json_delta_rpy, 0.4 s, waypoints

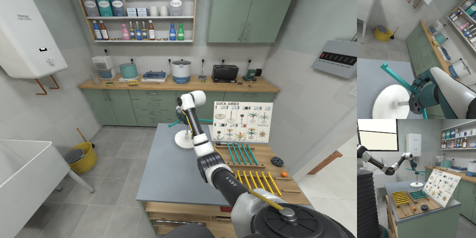R 615 -328 228, 6 -12 -99, 96 29 2, 4, tips 15 38 124, 24 56 125, 6 57 126, -10 42 57, -22 41 52. Base. Camera 71 -42 692, 72 -34 -60, -43 -90 0

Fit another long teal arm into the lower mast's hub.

{"arm": {"position": {"x": 0.2, "y": -0.6, "z": -10.5}, "grip": 0.00, "thumb": {"thumb_x": 0.8, "thumb_y": 8.7, "thumb_z": -2.9}, "index": {"index_x": -0.9, "index_y": -4.3, "index_z": -1.6}, "middle": {"middle_x": -0.1, "middle_y": -4.1, "middle_z": -2.5}, "ring": {"ring_x": -0.1, "ring_y": 0.2, "ring_z": -0.1}, "little": {"little_x": 0.8, "little_y": -0.8, "little_z": 0.7}}, "base": {"forward": 0.0, "left": 0.1, "turn_left": 0.0}}
